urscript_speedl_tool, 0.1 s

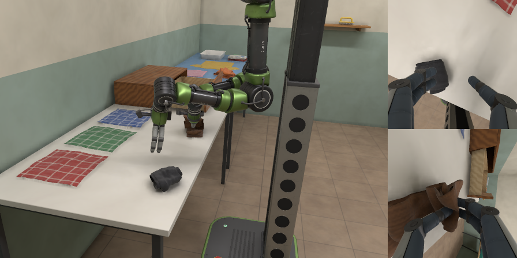R 12 571 1580, -3 49 87, -2 -87 49, 3, tips 0 -7 140, 12 12 145, -12 13 146. L -128 505 1108, -14 99 -2, -15 0 99, 59, tips 0 39 146, 12 -38 147, -12 -38 146. Base. Camera 642, 1 37 93, 100 -3 0

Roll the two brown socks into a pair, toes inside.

speedl(in_tool([-0.007, -0.070, -0.055, -0.15, 0.20, -0.10]), a=5) # right
rq_move(255) # right
set_thumb([0.000, 0.000, 0.000]) # right
set_index([0.000, 0.000, 0.000]) # right
set_middle([0.000, 0.000, 0.000]) # right
speedl(in_tool([0.000, 0.000, 0.000, 0.00, 0.00, 0.00]), a=5) # left
rq_move(135) # left
set_thumb([0.000, 0.000, 0.000]) # left
set_index([0.000, 0.000, 0.000]) # left
set_middle([0.000, 0.000, 0.000]) # left
set_base([0.000, 0.000, 0.00])
